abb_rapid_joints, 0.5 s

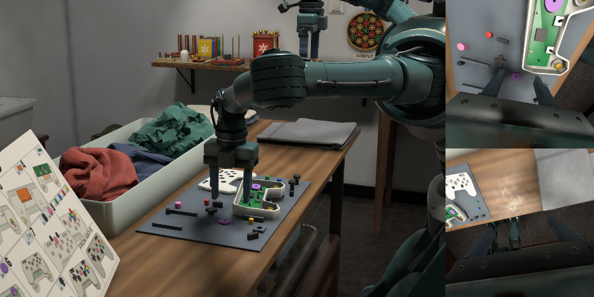R joints 122 60 -97 113 -67 103 -125, 378 -261 1130, 0 0 -100, 0 -100 0, 110. L joints 100 53 -116 112 88 -70 -29, 421 234 894, 2 -1 -100, -100 -6 -2, 61. Torso joints 398. Base. Camera -34 1413 1381, 36 -89 -29, -93 -37 -1
T_ROB_R: MoveAbsJ [122.1,60.2,-96.5,113.3,-66.6,103.1,-125.0], vmax, fine, tool0;
T_ROB_R: g_MoveTo 110.0;
T_ROB_L: MoveAbsJ [99.7,53.0,-115.6,112.0,88.2,-70.2,-28.7], vmax, fine, tool0;
T_ROB_L: g_MoveTo 61.2;
Set_torso [397.8];
Set_base [0.0,0.0,0.0];

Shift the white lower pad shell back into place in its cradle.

T_ROB_R: MoveAbsJ [122.0,60.2,-96.6,113.5,-66.8,103.0,-125.0], vmax, fine, tool0;
T_ROB_L: MoveAbsJ [97.9,45.2,-113.0,118.8,82.7,-66.9,-5.0], vmax, fine, tool0;
T_ROB_L: g_MoveTo 79.7;
Set_torso [399.3];
Set_base [0.1,-0.1,0.0];
